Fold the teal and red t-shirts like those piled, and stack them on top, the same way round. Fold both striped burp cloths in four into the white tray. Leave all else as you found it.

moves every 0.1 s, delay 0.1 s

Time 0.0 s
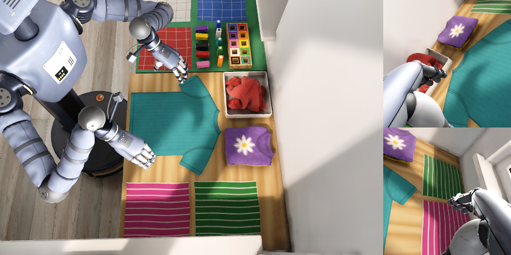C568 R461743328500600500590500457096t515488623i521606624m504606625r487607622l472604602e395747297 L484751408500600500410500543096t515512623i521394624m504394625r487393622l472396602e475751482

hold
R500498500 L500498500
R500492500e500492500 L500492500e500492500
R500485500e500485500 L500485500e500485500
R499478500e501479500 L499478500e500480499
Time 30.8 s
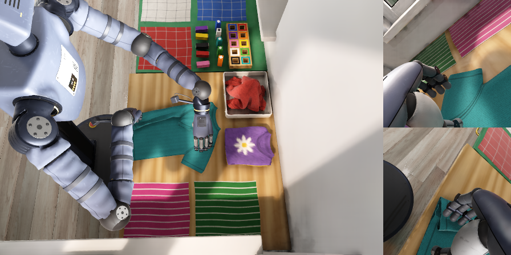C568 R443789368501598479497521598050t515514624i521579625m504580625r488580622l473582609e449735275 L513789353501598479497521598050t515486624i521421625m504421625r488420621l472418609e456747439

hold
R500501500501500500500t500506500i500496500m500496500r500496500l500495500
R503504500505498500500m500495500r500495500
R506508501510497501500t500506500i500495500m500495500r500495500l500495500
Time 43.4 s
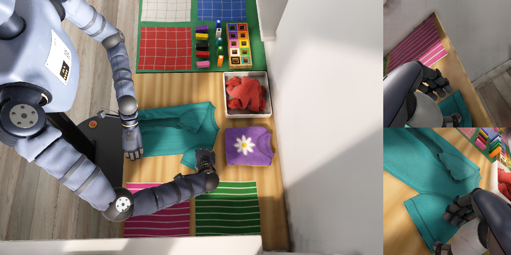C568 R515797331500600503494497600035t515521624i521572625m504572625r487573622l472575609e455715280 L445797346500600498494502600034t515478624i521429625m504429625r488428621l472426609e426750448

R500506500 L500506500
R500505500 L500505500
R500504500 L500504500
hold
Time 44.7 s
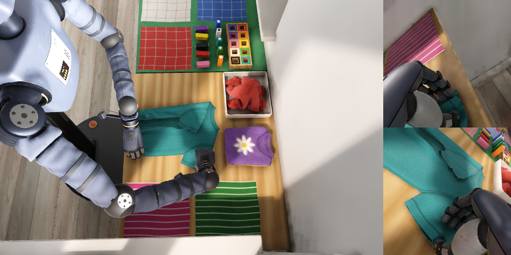C568 R515800333500600503493497600026t515525624i521567625m504566625r487566622l473567609e456716283 L445800347500600498493502600022t515473625i521436626m504435625r488433621l472433609e425751449

R499502505t500505500i500496500m500496500r500495500l500495500 L501501503t500495500i500506500m500505500r500504500l501506500
R500502505t500505500i500496500m500496500r500495500l500495500 L501501503t500495500i500506500m500505500r500504500l500506500
R500502505t500505500i500496500m500496500r500495500l500495500 L501501503t500495500i500506500m500505500r500504500l500506500
R499502506t500505500i500496500m500496500r500495500l500495500 L500501504t500495500i500506500m500505500r500504500l500506500
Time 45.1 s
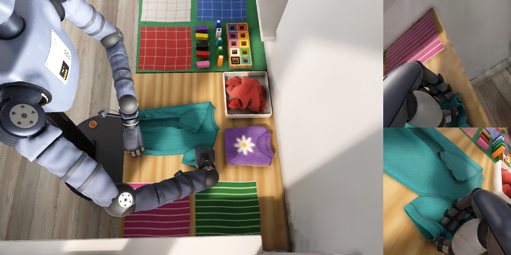C568 R515800335500600503493497600016t515530624i521562625m504561625r487560622l472561609e456717283 L445800348500600498493502600010t515467625i521443626m504442625r488438621l472441609e425751450

R499502505t500505500i500496500m500496500r500495500l500495500 L500502504t500495500i500507500m500505500r500504500l500506500
R499502503t500505500i500496500m500496500r500494500l500495500 Lt500494500i500507499m500506500r500504500l500506500
Rt500505500i500496500m500496500r500494500l500495500 Lt500494500i500507498m500506500r500504500l500505500
Rt500506500i500496500m500496500r500494500l500495500 Lt500493499m500506499r500504500
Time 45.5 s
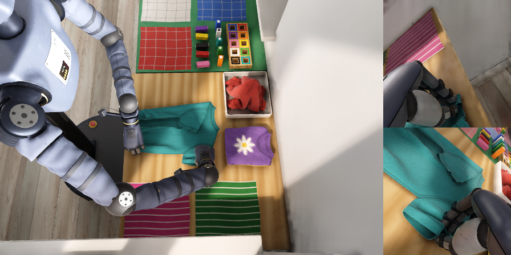C568 R515800337500600503493497600006t515535625i521557625m504556625r487553622l472555609e456717284 L445800349500600497493503600001t515464625i522448626m504447626r488444621l472449610e425750451

Rt500506500i500495500m500495500r500495500l500495500 Lt501490497i499507498m500503498r500509500
Rt501506500i500495500m500495500 Lt503477491i498513494m500506496
Rt501507499i500494499m500495500 Lt504466484i497520491m500510494
Rt501503499i500494498m500494499 Lt505463482i497522490m501511494
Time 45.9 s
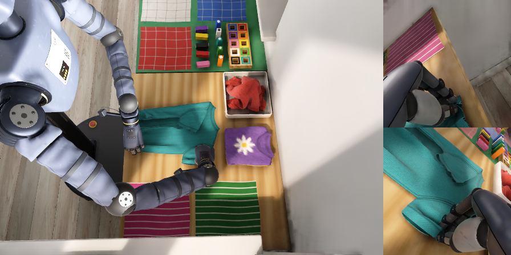C568 R515799337500600503493497600000t515538626i521553626m504552626r487547622l472549609e456717284 L445800349500600498493502600000t515462625i522448626m504448626r488452622l472451610e425750451

Rt502516495i500492497m500496498
R499503500t503529488i499486494m501493496
Rt504537481i498481491m501491494
Rt504536482
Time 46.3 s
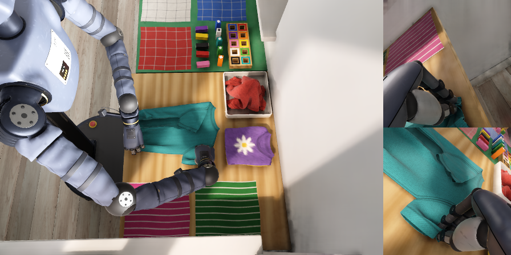C568 R515799337500600503493497600000t515540625i522551626m504550626r487547622l472549609e456717284 L445800349500600498493502600000t514461625i521449626m505449626r488453621l472451610e425750451

hold
R500500501 L501501501
R500496503499499500500 L501500501500500500500
R500491505 L500498501499500500500
R499488507498500500500 L500497502498499499500
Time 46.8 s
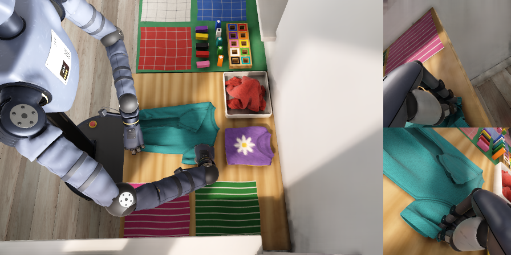C568 R515798338500600502492498600000t514541625i521552626m503550626r487547622l472549609e456717284 L445799349500600497493503600000t514461625i521449626m505449626r488453621l472451610e425750451

R499488508497500500500 L500496502498499499500
R499488510497499500500 L499496502498500500500
R499488511497499500500 L500496502497500500500
R499488512497499500500e506489499 L501497502497499500500
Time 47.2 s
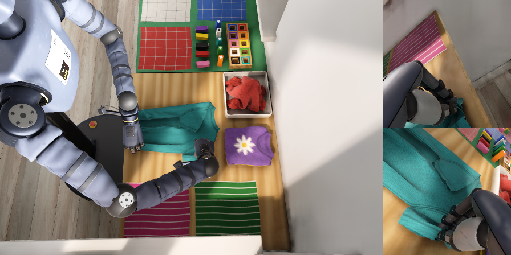C568 R514793341500600498492502600000t514541625i521552626m503550626r487547622l472549609e457714283 L445798350500600494492506600000t514461625i521449626m505449626r488453621l472451610e424750453

R499488513497500500500 L500497502497499500500
R499486514496500499500 L499496502497499500500
R498486516495499499500 L499495503496499499500
R498485519494499500500 L499495505495499499500
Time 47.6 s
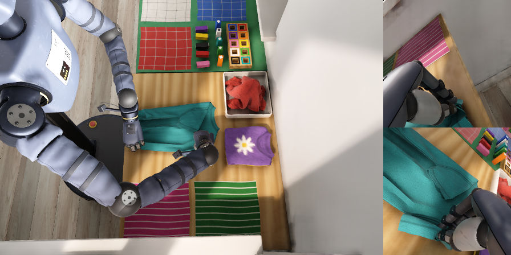C568 R514788347501600492491508599000t514541625i521552626m503550626r487547622l472549609e460709283 L445796351501599490491510599000t514461625i521449626m505449626r488453621l472451610e423751456

R497486521493499500500 L500496505495500500500
R497486522493499499500 L500496505495500500500
R497489522493499499500 L500496505494499500500
R498492522493500500500 L499498506494499499500
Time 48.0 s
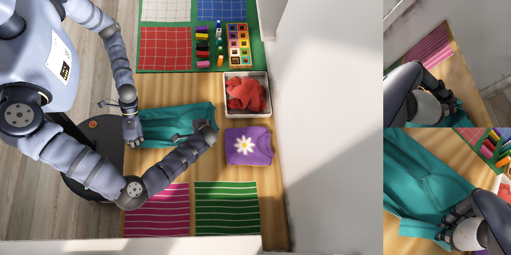C568 R513782355502598482490518598000t514541625i521552626m503550626r487547622l472549609e465705287 L445794352502598482490518598000t514461625i521449626m505449626r488453621l472451610e421750460

R498496522493500500500 L499499506494500499500
R498500521493500499500e511495520 L499500505493500500500
R498504521493500499500e511495522 L499500504493500500500
R498506521494500499500e510498524 L499501505493500499500
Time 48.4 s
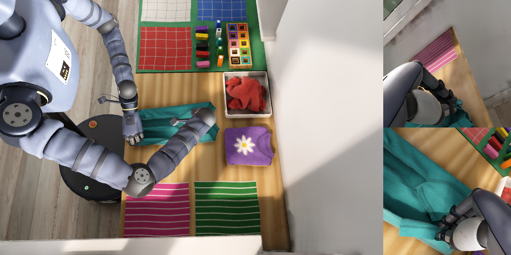C568 R512781364503596472490528595000t514541625i521552626m503550626r487547622l472549609e470703295 L445794354503596472490528596000t514461625i521449626m505449626r488453621l472451610e419749466

R498508521494500499500 L499501505493500499500
R497510521493500499500 L499501506493500500500
R497511520493500499500 L499501505493500500500
R498510518494500500500 L500501505494500499500
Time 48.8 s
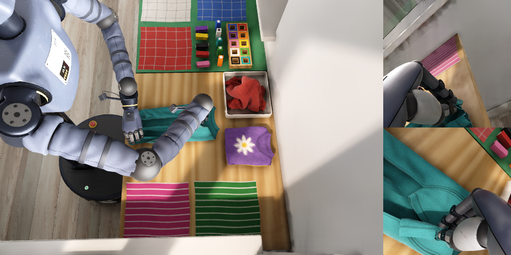C568 R511784373504593463490538592000t514541625i521552626m503551626r487547622l472549609e473703306 L445794356504593463490537592000t514461625i521449626m505449626r488453621l472451610e419747471

R498510515496500500500 L500501504495500499500
R498509513496500499500 L500501504496500500500
R498508512496500499500 L499501504496500500500
R499508513496500499500 L499502504496500500500
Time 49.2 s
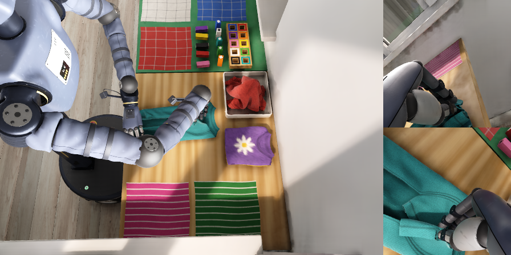C568 R510788379504590456491544589000t514541625i521552626m503551626r487547622l472549609e474705316 L445794358505590456491544589000t514461625i521449626m505449626r488453621l472451610e420744474

R499508512497500499500 L499503505497500500500
R498508511498499500500 L500502504497500500500
R499509509498500500500 L500502503
R499509508498500499500 L500503503498500499500
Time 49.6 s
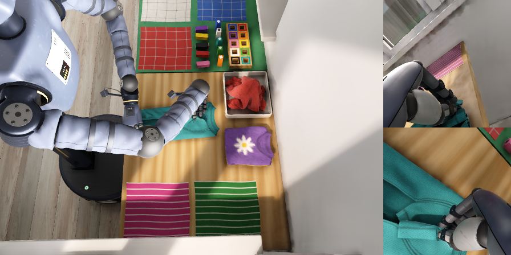C568 R509792384505588452490548587000t514541625i521552626m503551626r487547622l472549609e474707323 L444795359505588452491548587000t514461625i521449626m505449626r488453621l472451610e424741477

R499507506498500499500 L499502503
L500501502
hold
hold
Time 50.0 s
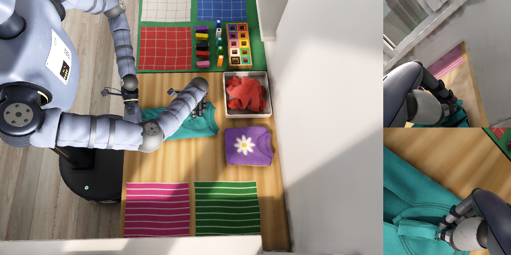C568 R509794386505587450491550586000t514541625i521552626m503551626r487547622l472549609e473708328 L444796361506587451491550586000t514461625i521449626m505449626r488453621l472451610e427739478

hold
hold
R500499501503500501500 L499498498502501501500t505465483
R500499501506500501500t504525488i499487494m501496497r500505500l499505501 L499498499505501501500t504474488i498513494m499504497r499495501l499495500e476514496
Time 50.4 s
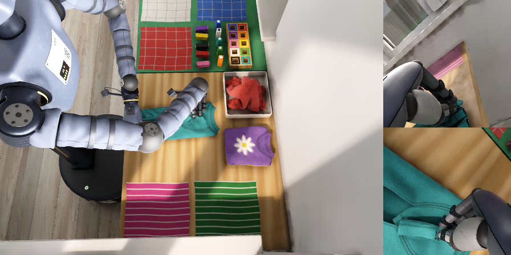C568 R509794386505587451491550586000t514541625i521552626m503551626r487547622l472549609e473708328 L444796360505587451491549587000t514461625i521449626m505449626r488453621l472451610e427739478

R500499500507500501500t502502497i500508501m501510500r500513501l498513501 L499498500507500501500t502496496i500494500m499490499r499483502l498484501
R499498500507500501500t500481500i499517500m501519500r499522502l500524500 L500499501508499500500t501517500i500481500m499484500r499473502l500477501
R499498501507500500500t500476500i499520499r500523501l501519500 L501498500507500500500t502522500i501481500m500480500r500482500l501482500
R500498501507500500500t500478501i499515499m500513500r500514499e500499489 L500498499507500501500t501521501i500484499r501492498
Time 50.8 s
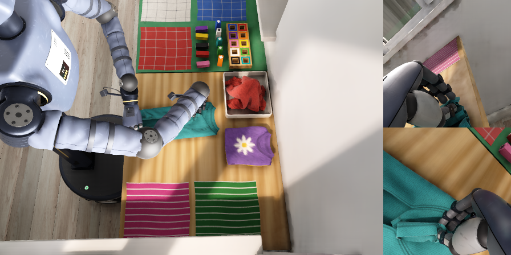C568 R509794386504592460490540591015t515533624i521564626m504564625r487564624l471567610e473709324 L444795361504592460491540591016t515468624i521437626m504437625r487432624l471432611e418744476

R501498501507500501500t500491500m500507500r501507498l501506499 L500498499507500501500t500509500m500492500r501496498l501494499
R500498500507500501500t500498500i500502500 L500498499507500500500t500502500
R499499500507500501500 L500498499507500500500i500499500m500499500
R499499501507500501500 L500498500507500500500
